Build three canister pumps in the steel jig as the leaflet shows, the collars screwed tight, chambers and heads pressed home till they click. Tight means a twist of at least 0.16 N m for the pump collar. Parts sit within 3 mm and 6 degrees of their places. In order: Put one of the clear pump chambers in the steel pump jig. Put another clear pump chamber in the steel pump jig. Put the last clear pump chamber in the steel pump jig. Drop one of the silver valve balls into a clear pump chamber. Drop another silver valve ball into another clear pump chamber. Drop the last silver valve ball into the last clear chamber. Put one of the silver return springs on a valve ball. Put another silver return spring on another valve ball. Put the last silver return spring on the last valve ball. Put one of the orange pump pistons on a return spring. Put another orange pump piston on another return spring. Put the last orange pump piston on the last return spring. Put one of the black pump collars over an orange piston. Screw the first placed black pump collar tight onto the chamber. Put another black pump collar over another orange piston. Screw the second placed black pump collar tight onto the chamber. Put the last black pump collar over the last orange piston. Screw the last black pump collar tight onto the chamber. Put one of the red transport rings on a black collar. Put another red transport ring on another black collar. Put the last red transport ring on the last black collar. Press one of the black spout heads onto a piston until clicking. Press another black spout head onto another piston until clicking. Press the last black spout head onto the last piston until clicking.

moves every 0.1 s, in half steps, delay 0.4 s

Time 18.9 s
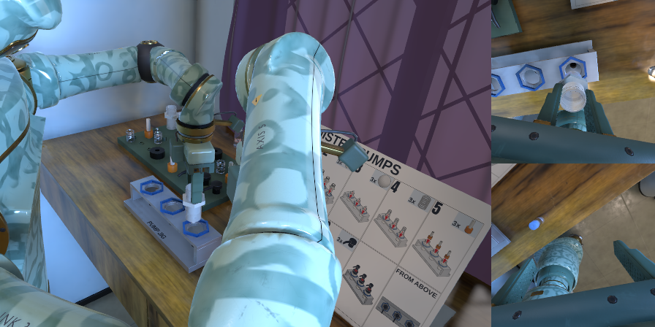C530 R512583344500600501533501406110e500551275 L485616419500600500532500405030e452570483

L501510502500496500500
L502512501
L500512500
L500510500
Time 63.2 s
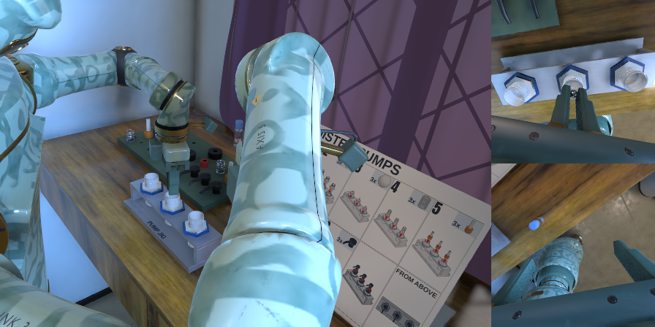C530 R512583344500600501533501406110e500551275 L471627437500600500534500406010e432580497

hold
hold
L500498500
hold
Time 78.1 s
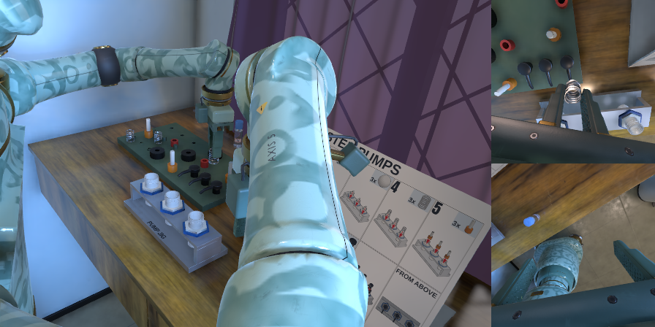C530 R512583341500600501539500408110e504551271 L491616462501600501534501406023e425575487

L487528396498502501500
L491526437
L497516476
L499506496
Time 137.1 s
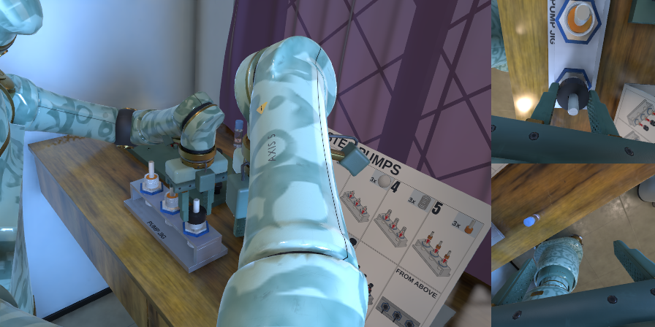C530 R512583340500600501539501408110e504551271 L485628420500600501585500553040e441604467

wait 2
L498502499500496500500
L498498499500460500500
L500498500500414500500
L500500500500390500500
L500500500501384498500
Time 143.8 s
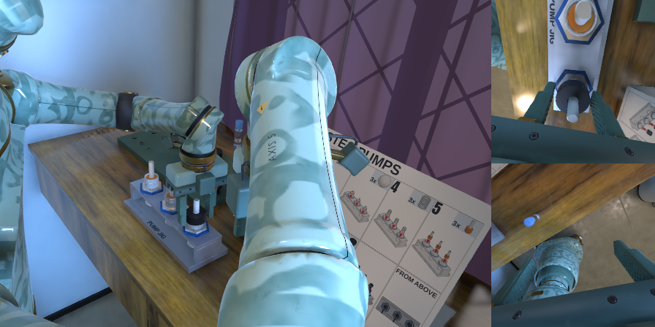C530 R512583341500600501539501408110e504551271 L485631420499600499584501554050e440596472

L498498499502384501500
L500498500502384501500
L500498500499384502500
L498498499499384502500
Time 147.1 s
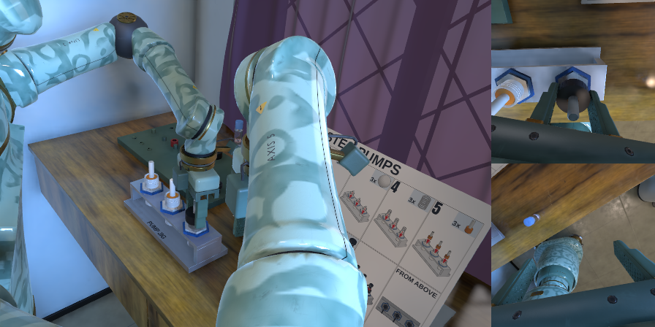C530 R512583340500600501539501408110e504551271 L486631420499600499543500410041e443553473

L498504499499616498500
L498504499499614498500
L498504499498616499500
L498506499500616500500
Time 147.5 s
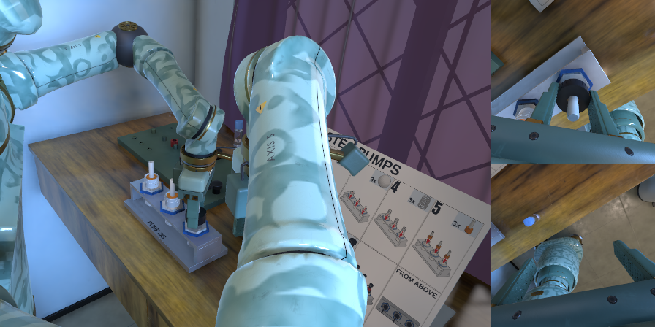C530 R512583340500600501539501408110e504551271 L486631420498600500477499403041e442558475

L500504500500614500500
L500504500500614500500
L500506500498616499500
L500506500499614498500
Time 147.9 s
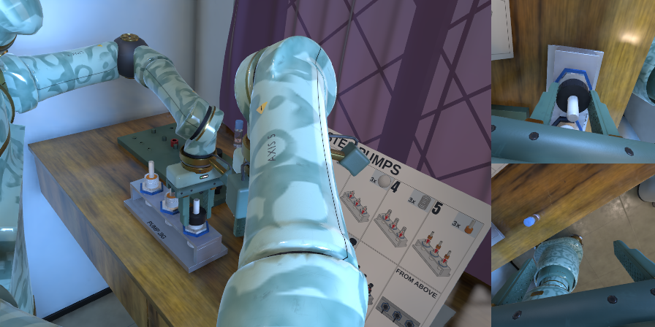C530 R512583340500600501539501408110e504551271 L486631420499600500413499450041e442565476

L500504500499614498500
L500504500501614498500
L500504500499614498500
L498506499499616498500
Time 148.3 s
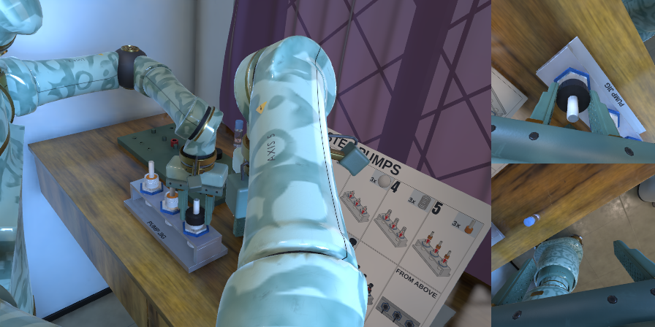C530 R512583340500600501539501408110e504551271 L486631420500600501408500538041e442573477

L498506499499616498500
L498504499499614498500
L498504499498614499500
L498506499498616499500
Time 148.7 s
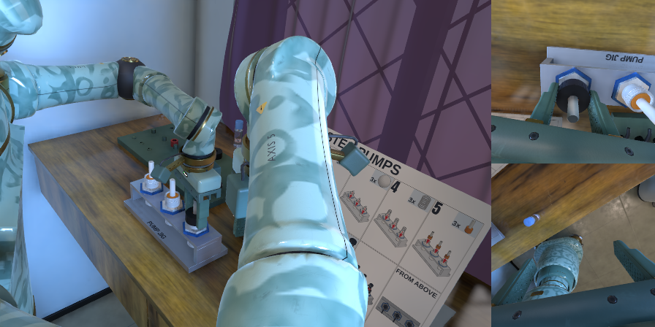C530 R512583340500600501539501408110e504551271 L486631420501600500464500593041e441580476

L498506499498616499500
L500506500500596500500
L500504500500552500500
L500504500498516499500
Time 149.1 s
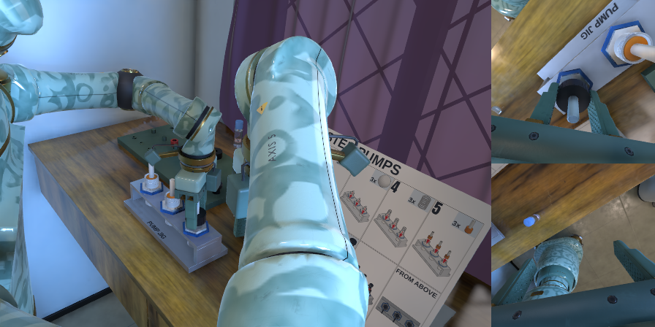C530 R512583340500600501539501408110e504551271 L486631420501600499543500590041e440586476

hold
hold
L498504501500500500510
L498504501500500500509
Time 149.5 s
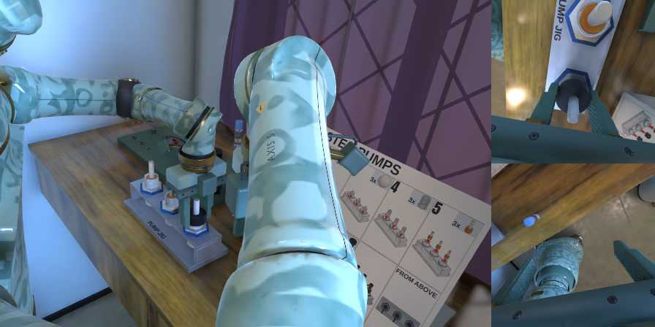C530 R512583341500600501539501408110e504551271 L486631420501600499577500564041e440589475

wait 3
L500504500
hold
hold
L498500499500480500500
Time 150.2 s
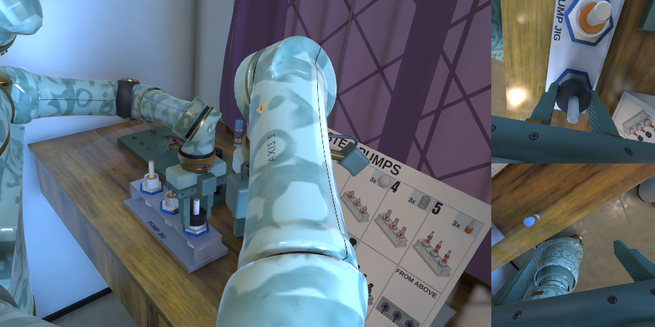C530 R512583340500600501539501408110e504551271 L486631420501600499577500564048e440590475

L498500499499436502500
L498498499499400502500
L500498500499386502500
L500498500499384502500
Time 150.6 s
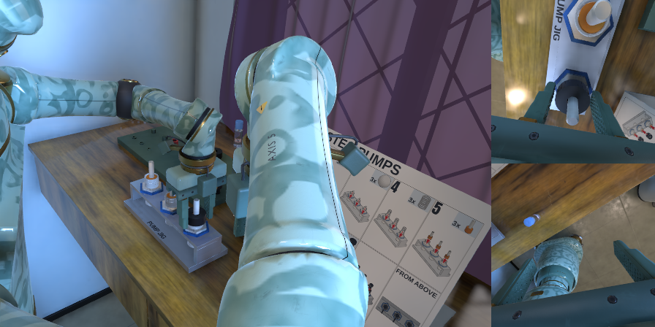C530 R512583341500600501539501408110e504551271 L486632420501600499577500564050e440590475

L498498499499386502500
L498498501500384500500
L498500501500384500500
L500500500499384502500
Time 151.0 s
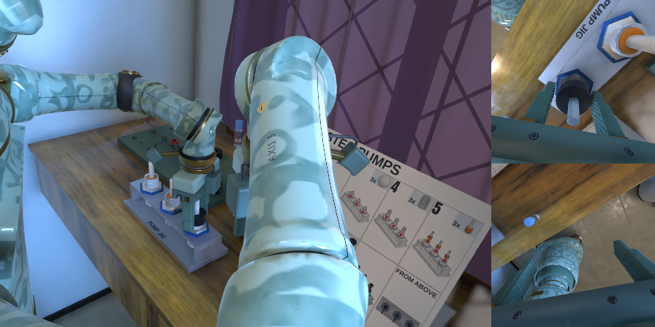C530 R512583340500600501539501408110e504551271 L486632420500600499517501599050e440582476

L500498500499386502500
L500498500499384502500
L498498499499384502500
L498498499499384502500
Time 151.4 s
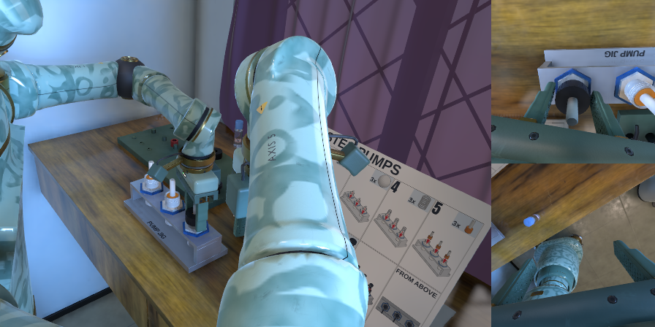C530 R512583341500600501539500408110e504551271 L485632420501600499438501579050e441575477

L498498499499384502500
L498500499499384502500
L500500500499384502500
L500498500499384502500
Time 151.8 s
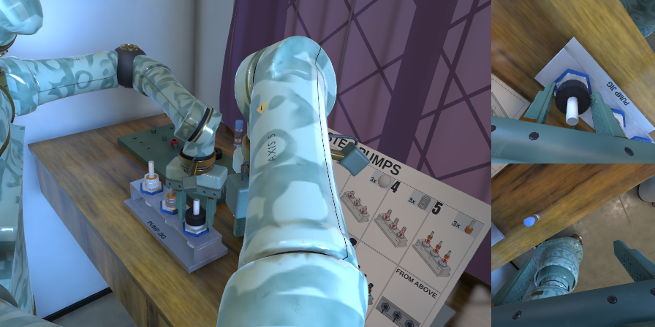C530 R512583341500600501539500408110e504551271 L486632420500600499401501517050e441570477

L498498499499386502500
L498498499499384502500
L498498499499384502500
L500498500499384502500
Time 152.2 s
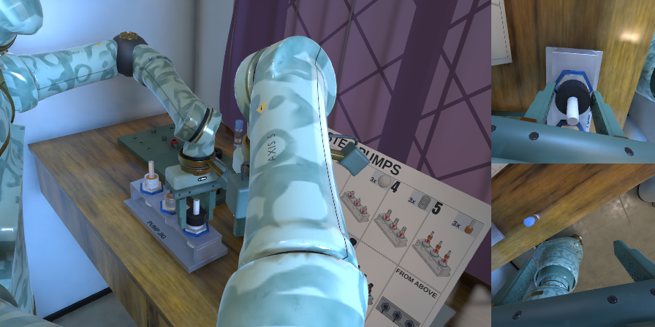C530 R512583341500600501539500408110e504551271 L486632420500600499421500438050e442563476

L498500499499384502500
L498500499499406502485
L498498499500448500500
hold
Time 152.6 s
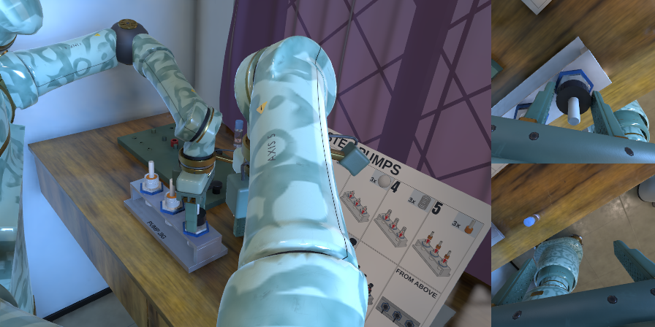C530 R512583341500600501539500408110e504551271 L486632420500600499493499400050e442556474

L500500500500498500500
L500502500
L500506500
L498508499
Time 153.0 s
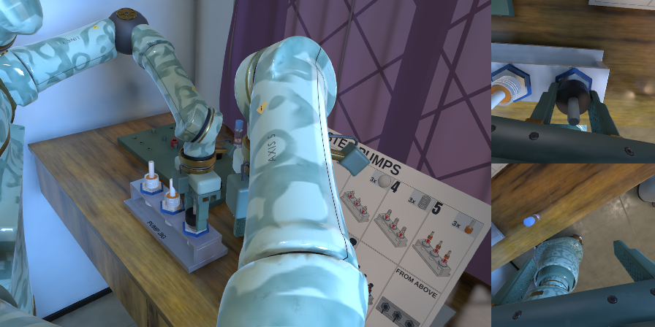C530 R512583340500600501539501408110e504551271 L486632419500600499555499416041e443551472

hold
L498506499500522500500
L498506499500564500500
L498506499501598498500
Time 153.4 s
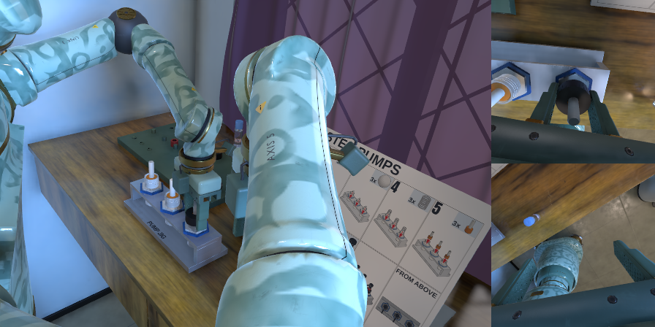C530 R512583340500600501539501408110e504551271 L486632419500600499555499416041e443551472

L500506500501612498500
L500506500501614498500
L500504500501616498500
L500504500501614498500
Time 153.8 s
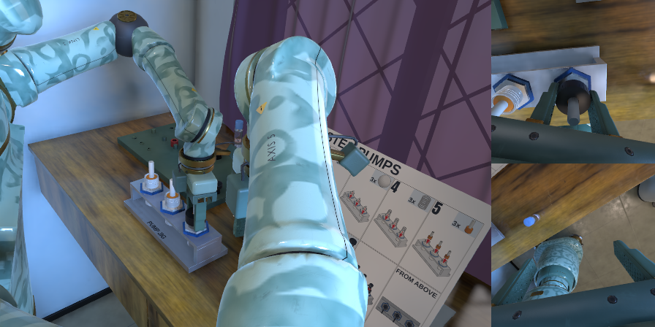C530 R512583341500600501539501408110e504551271 L486632420500600499519499402041e443554473

L498504499501616498500
L498506499501616498500
L498504499501616498500
L498506499500614500500
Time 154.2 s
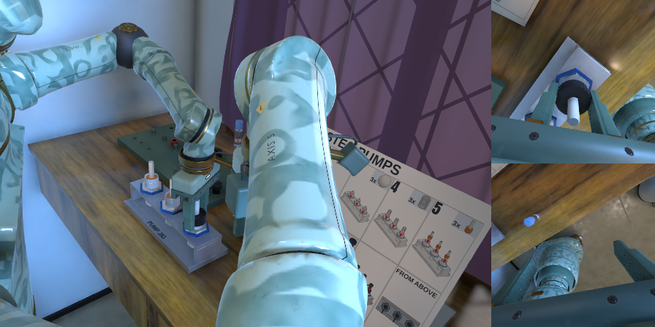C530 R512583341500600501539501408110e504551271 L486632420500600499451499413040e442559475

L499506502500616500500
L498504501501616498500
L498504501501616498500
L498506499501614498500
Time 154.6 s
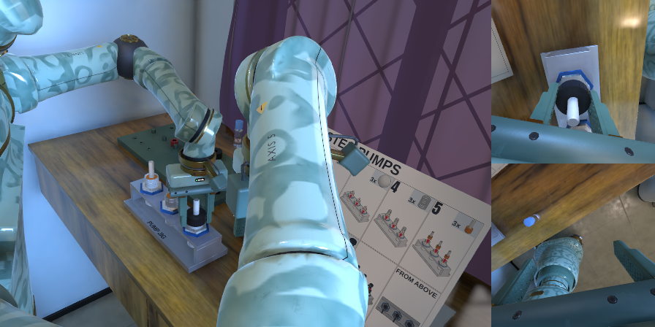C530 R512583340500600501539501408110e504551271 L486632420500600499403500476040e442566476

L498506499501614498500
L498504501501614498500
L498504501501614498500
L499506502501616498500
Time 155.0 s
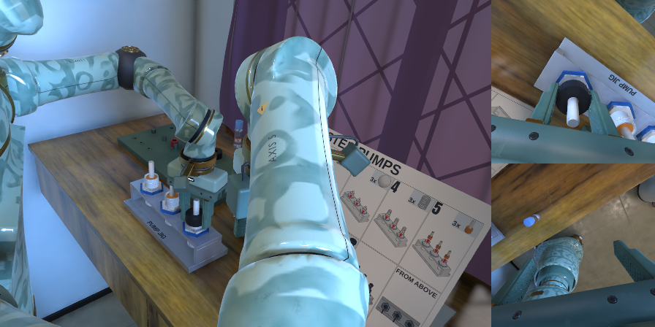C530 R512583340500600501539501408110e504551271 L486633420500600500416500554040e441572477

L499506502501614498500
L499504502501616498500
L499504502501614498500
L499504502501594498500
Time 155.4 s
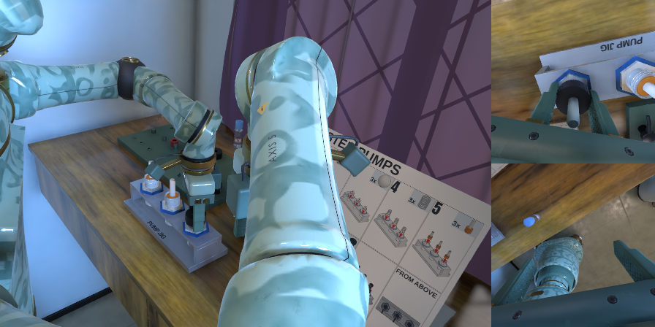C530 R512583340500600501539501408110e504551271 L486633420500600500481500598040e441578477

L499504502501552498500
hold
hold
L499504502500526500500
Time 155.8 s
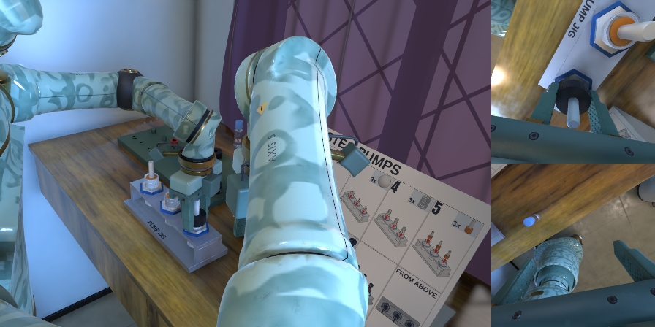C530 R512583340500600501539501408110e504551271 L486633420501600500558500581040e440584476

L499504502502552499500
L499504502502562499500
L499504502502558499500
L499504502501540498500
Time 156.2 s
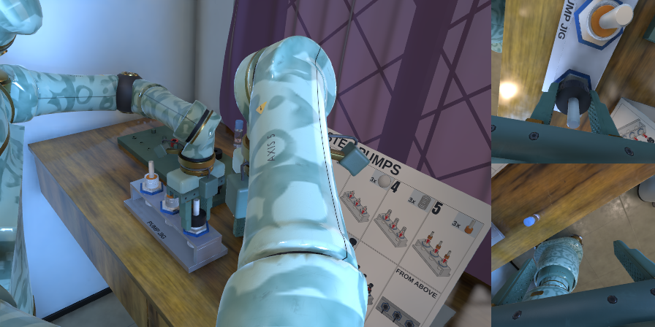C530 R512583340500600501539501408110e504551271 L486633420501600499573500569040e440587476

hold
hold
hold
L499504502502510499500
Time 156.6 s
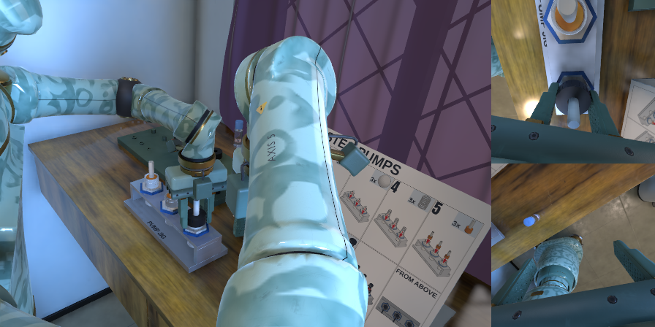C530 R512583340500600501539501408110e504551271 L486633420501600499592500539040e440589475

L499504502502518499500
L499504502501516498500
hold
hold
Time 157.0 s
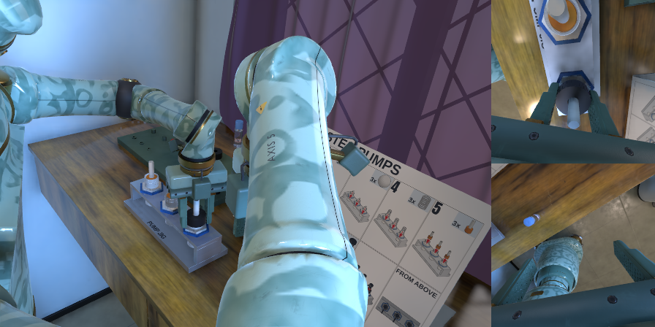C530 R512583340500600501539501408110e504551271 L486633420501600499594500535040e440590475

L500500500500500500500
hold
hold
hold
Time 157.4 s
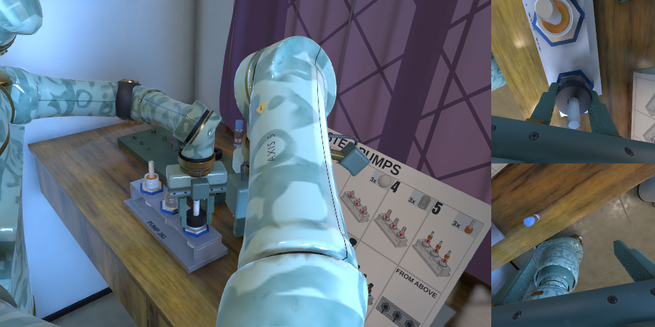C530 R512583341500600501539501408110e504551271 L486633420501600499596500529040e440590475

L500500500500500500513
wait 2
L498498499
hold
L499488502501502498500
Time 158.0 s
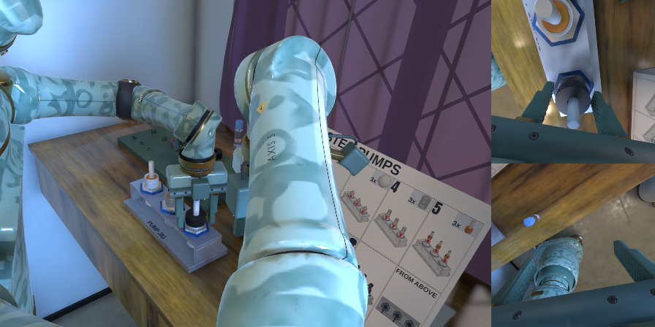C530 R512583341500600501539501408110e504551271 L486633420501600499596500529053e440590475

L499474502
L499454502
L498438499
L498430499
L498430501
L494440521499490502500
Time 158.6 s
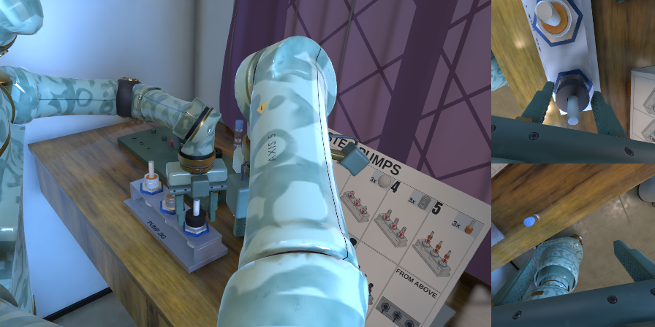C530 R512583341500600501539501408110e504551271 L486630420501600499596499528053e440586475

L491452545499474502500
L489470557500452500500
L489486557500432500500
L488498563500420500500
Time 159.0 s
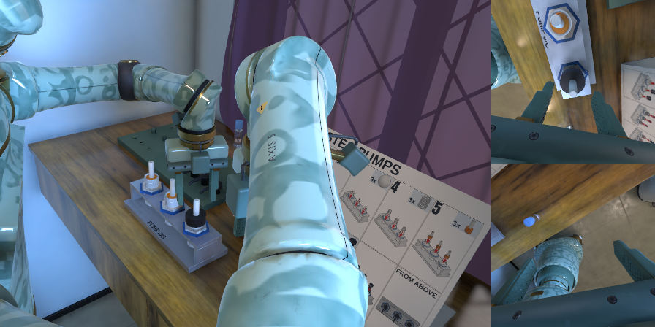C530 R512583340500600501539501408110e504551271 L486617420502600499596499528053e441577476

L487502573499418502500
L485506581499416502500
L486512583500416500500
L486516583502418501500
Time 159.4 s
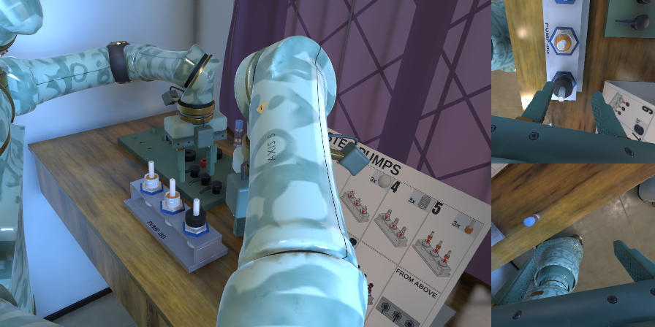C530 R512583341500600501539501408110e504551271 L484610430502600499582499557053e435570482

L485520581500418500500
L485522581500418500500
L484526583500418500500
L486528583502418501500
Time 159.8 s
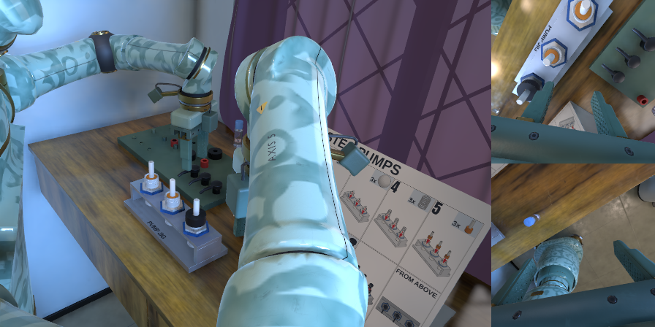C530 R512583341500600501539501408110e504551271 L482612447501600500535500594053e423567489

L484528583502418501500
L484528583500418500500
L485530581501418498500
L486532581500418500500
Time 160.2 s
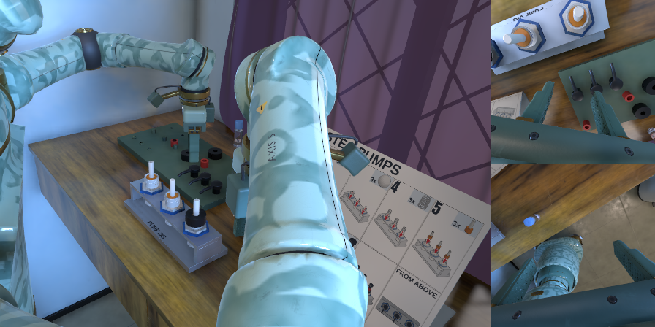C530 R512583341500600501539501408110e504551271 L479617466501600500469500595053e410568493

L486530581500420500500
L486530581500418500500
L485530581501418498500
L485526571502418499500
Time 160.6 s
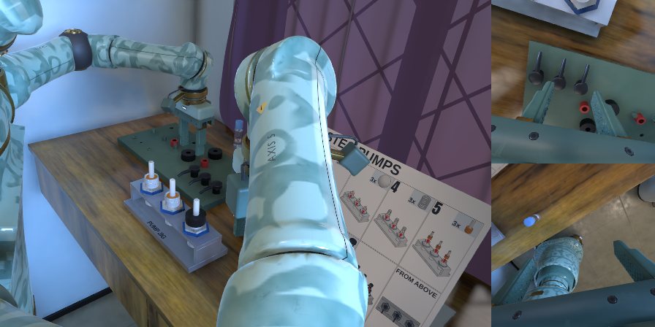C530 R512583341500600501539501408110e504551271 L476624483501600500420500561053e404570495

L490522555502422501500
L493522546500438500500
L491524543500460500500e504500499
L492524535501482498500
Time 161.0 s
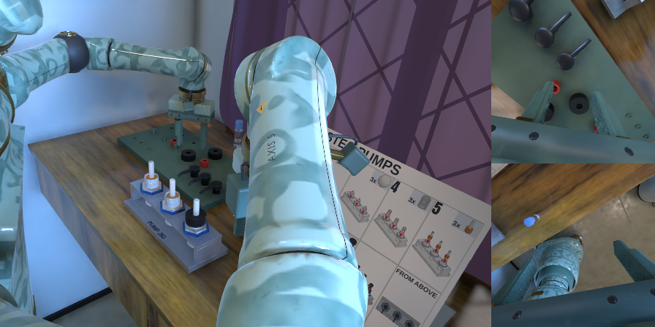C530 R512583341500600501539501408110e504551271 L474630498500600500401500513053e401571495

L496522522
L497516510
hold
hold
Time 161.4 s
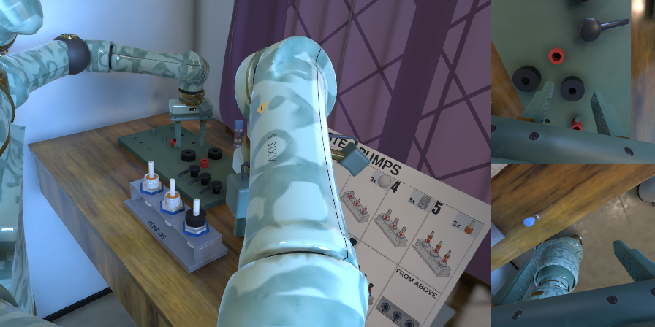C530 R512583341500600501539501408110e504551271 L472635509500600500405500468053e402572495

hold
hold
hold
L501498498
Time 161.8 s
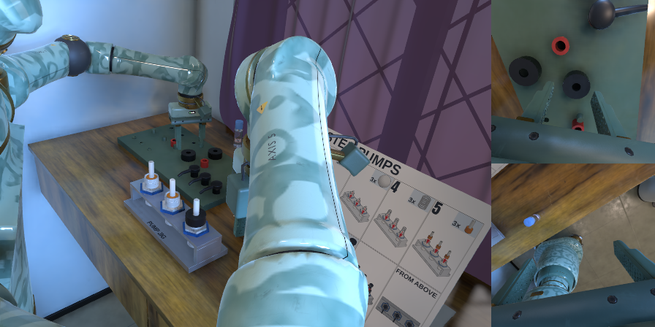C530 R512583341500600501539500408110e504551271 L472639512501600500406501466053e402573495

hold
hold
L500500500
hold
hold
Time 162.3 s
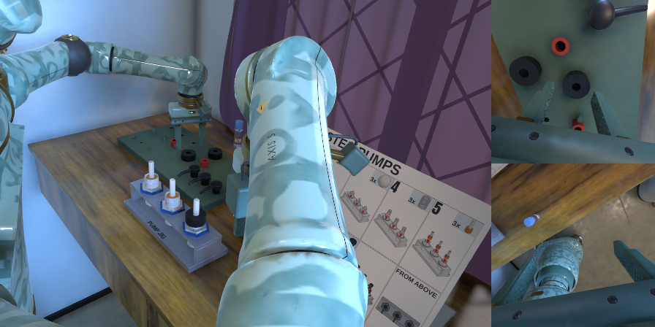C530 R512583341500600501539500408110e504551271 L472638512501600500406501466053e402573495

L497504497
L493512494499500502500
L493526496
L497536497
L498532499
L500520500
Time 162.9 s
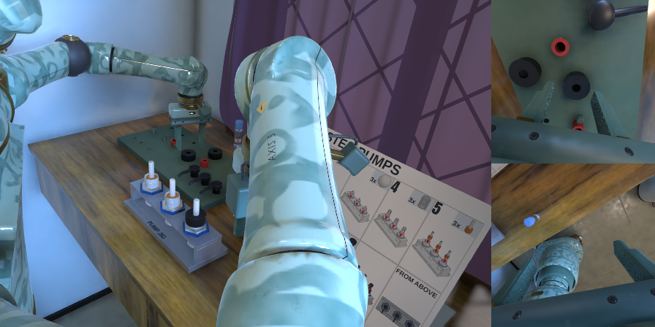C530 R512583341500600501539501408110e504551271 L472639512501600500406501466053e402573495

L500508500
hold
hold
L499498498500500500460
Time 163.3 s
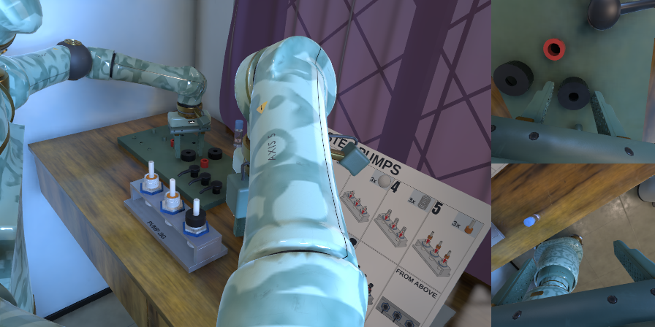C530 R512583341500600501539500408110e504551271 L471646512500600500406500466053e402576495

L498498499500500500460
L498498499500500500460
L500500500500500500490
L500500500500500500490
L500498500500500500490
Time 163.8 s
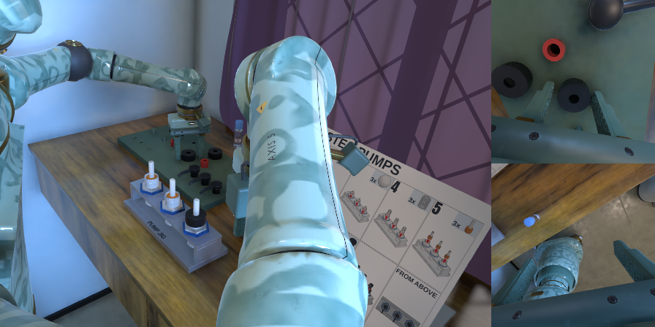C530 R512583341500600501539501408110e504551271 L471646512500600500406500466045e402576495

hold
hold
hold
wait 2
L499478498
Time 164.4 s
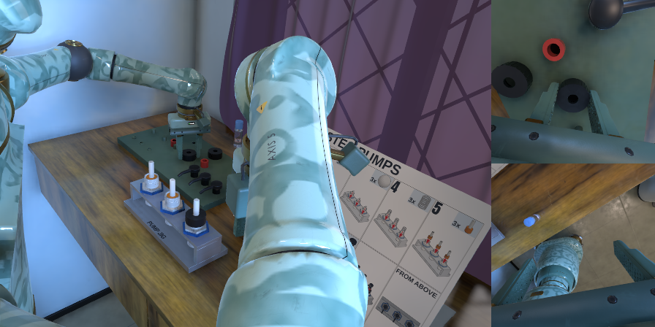C530 R512583341500600501539501408110e504551271 L471646512500600500406500466041e402576495

L498454493500498500500
L500436471500492500500
L499432446500482500500
L499440418500464500500
L500448402500446500500
L501452390499438502500
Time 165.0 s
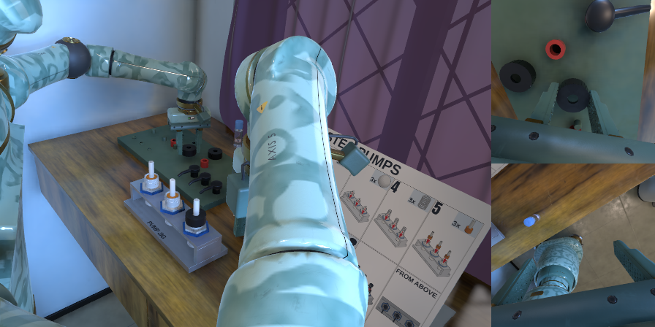C530 R512583341500600501539500408110e504551271 L471640511500600500406500465041e401575495

L503452384498440501500e515466498
L502452380498440501500e522460496
L500452379498440501500
L501454377498440501500
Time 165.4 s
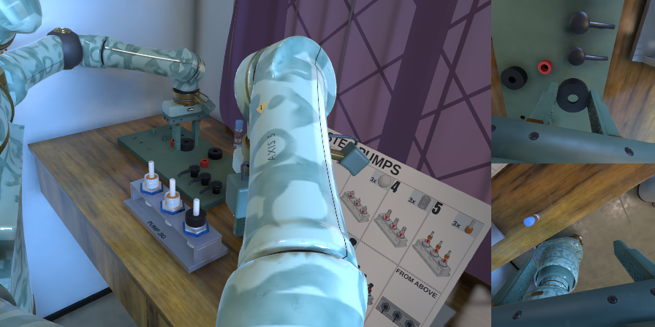C530 R512583341500600501539500408110e504551271 L471628493501600501420502440041e398569495

L501458375498438501500
L502466380498434501500
L500474385498436499500
L500492400498448499500
